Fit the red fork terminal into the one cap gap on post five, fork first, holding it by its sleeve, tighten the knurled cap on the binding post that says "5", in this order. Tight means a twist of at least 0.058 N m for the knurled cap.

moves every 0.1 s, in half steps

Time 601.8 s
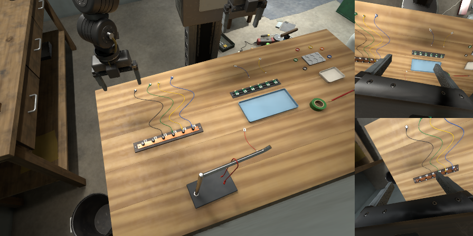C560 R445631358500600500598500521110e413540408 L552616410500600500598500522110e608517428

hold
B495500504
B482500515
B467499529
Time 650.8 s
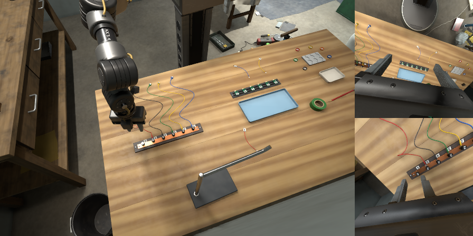C560 R453665331500600500600500495035e438581388 L556616443500600500592500539110e608517470

R536540495500540500496
R536542495500542498500
R534542495500540500496
R534542497500538500500
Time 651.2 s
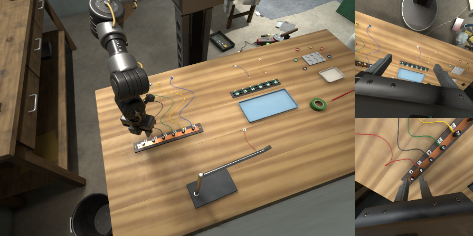C560 R460674330500600501595500468027e443587386 L556616443500600500592500539110e608517470

R532542497500536500500
R526542497498530500500
R518540498498522500496
R510536500
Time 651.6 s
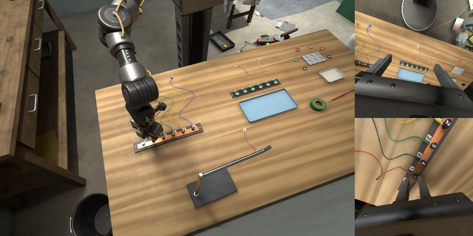C560 R465682330500600500586500448023e447593384 L556616443500600500592500539110e608517470

R504532500500504500500
R500524500
R500514500
R500506500
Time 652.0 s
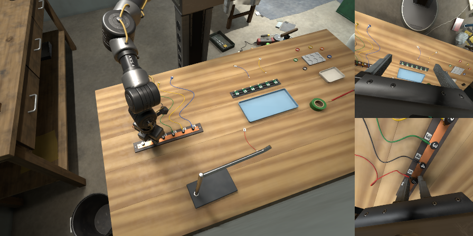C560 R466687330500600500585500447023e448597384 L556616443500600500592500539110e608517470

hold
hold
R500500500500500500477
hold
hold
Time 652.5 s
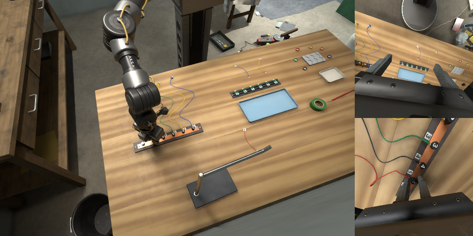C560 R466687330500600500585500447016e448597384 L556616443500600500592500539110e608517470

hold
hold
hold
R500500500500496500500
R500500500500472500500e500490500
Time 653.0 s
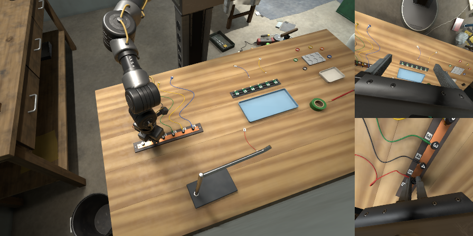C560 R466687330500600500586500449013e448597384 L556616443500600500592500539110e608517470

R500500500500446500500 Le500500500
R500500500500424500500
R500500500500414500500
R500500500500410500500
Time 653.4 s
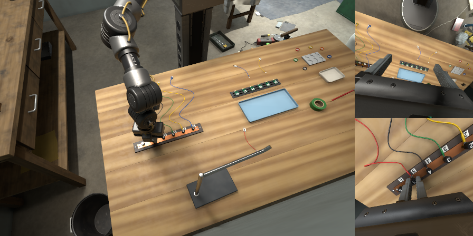C560 R465687330500600500600500498013e449594384 L556616443500600500592500539110e608517470

R500500500500416500500
R500500500500444500500
R502500500500476500500
hold
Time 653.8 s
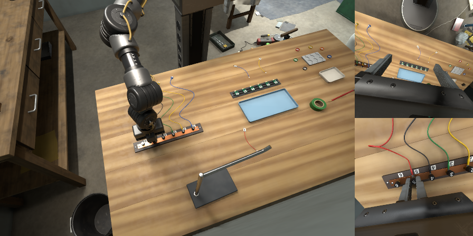C560 R465687330500600500595500531013e449592384 L556616443500600500592500539110e608517470

hold
R502500500500500500510
R502500500500500500508
hold
hold
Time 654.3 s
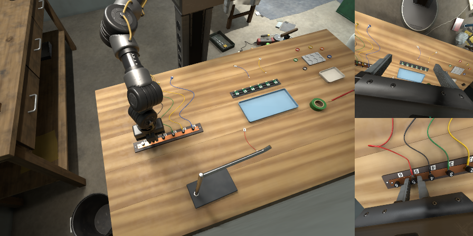C560 R466687330500600500595500531021e449592384 L556616443500600500592500539110e608517470

R498500502
R496500508
R494500516
R494502522
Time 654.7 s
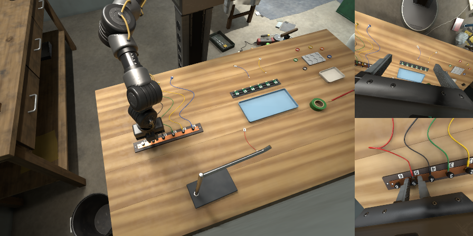C560 R465688331500600500595500531021e447592384 L556616443500600500592500539110e608517470

R491504526500498500496
R492508522
R494508518500500500495
R498508512
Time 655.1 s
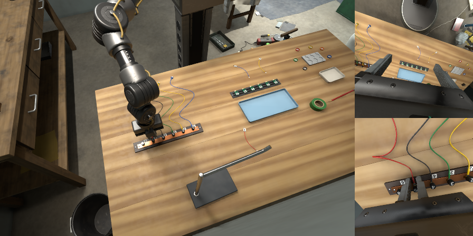C560 R464689335500600500595500531016e442592386 L556616443500600500592500539110e608517470

R498506508
R498504504
hold
hold
